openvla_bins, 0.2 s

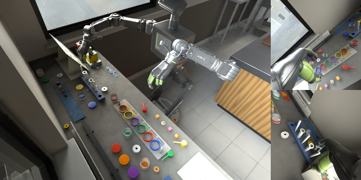R -377 -237 1288, -3 68 73, -40 66 -63, 47, tips 15 15 124, 23 78 125, 6 78 125, -10 40 66, -21 39 59. L 116 -37 878, 1 68 73, 83 -41 37, 58, tips 15 -11 124, 24 -83 125, 7 -83 125, -10 -40 66, -22 -39 60. Base. Camera 962, 1 -68 -73

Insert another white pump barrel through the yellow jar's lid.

139 154 104 129 122 118 126 128 128 128 128 128 128 128 128 128 128 128 128 128 128 128 128 128 128 128 128 128 153 128 128 128 128 128 128 128 128 128 128 128 128 128 128 128 128 128 128
